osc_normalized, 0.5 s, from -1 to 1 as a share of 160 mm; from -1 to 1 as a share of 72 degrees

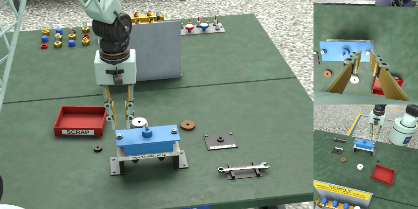R 148 -560 191, 0 0 -100, 69 72 0, 32. Base. Camera -879 233 1137, 60 -56 -57, -70 -72 -3

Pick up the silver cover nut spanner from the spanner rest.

[-0.486, -0.391, 0.083, 0.000, -0.002, 0.285, 0.64, 0.000, 0.000, 0.000]
